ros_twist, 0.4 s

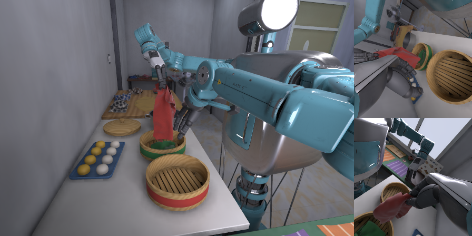R 442 -83 1148, -17 -1 -99, -10 100 0, 0, tips 14 40 125, 22 49 125, 7 50 126. L 404 113 1039, 40 -2 -92, 10 99 2, 39, tips 15 -20 125, 21 -74 126, 4 -74 125. Base. Camera 510 601 1274, -18 -92 -36, -98 18 3

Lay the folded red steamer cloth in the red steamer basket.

right_twist: {linear: {x: 0.007, y: 0.008, z: -0.003}, angular: {x: 0.00, y: -0.08, z: 0.22}}
right_gripper: {position: 0.000}
right_thumb: {thumb_x: 0.000, thumb_y: 0.000, thumb_z: 0.000}
right_index: {index_x: 0.000, index_y: 0.000, index_z: 0.000}
right_middle: {middle_x: 0.000, middle_y: 0.000, middle_z: 0.000}
left_twist: {linear: {x: -0.004, y: -0.007, z: 0.035}, angular: {x: -0.13, y: -0.17, z: -0.55}}
left_gripper: {position: 0.040}
left_thumb: {thumb_x: 0.000, thumb_y: 0.000, thumb_z: 0.000}
left_index: {index_x: 0.000, index_y: 0.000, index_z: 0.000}
left_middle: {middle_x: 0.000, middle_y: 0.000, middle_z: 0.000}
cmd_vel: {linear: {x: 0.000, y: 0.000}, angular: {z: 0.000}}
